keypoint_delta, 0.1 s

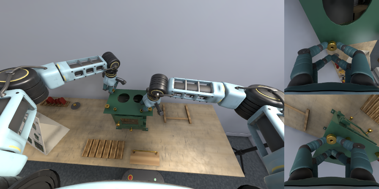R 35 483 320, -11 97 23, -90 0 -43, 17, tips 17 -17 130, 19 17 131, -19 4 126, -19 -5 126. L -203 484 449, -24 97 8, -30 0 -95, 16, tips 18 17 129, 19 -15 129, -19 -5 126, -19 5 126. Base. Camera 782, 0 77 64, 100 0 0

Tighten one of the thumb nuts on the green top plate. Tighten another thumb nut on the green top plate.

R500500500488499494515500508t502528485i498459471m500473481r500527481 L497499500497500496500500505t501502500i500497501m500498500r500502500
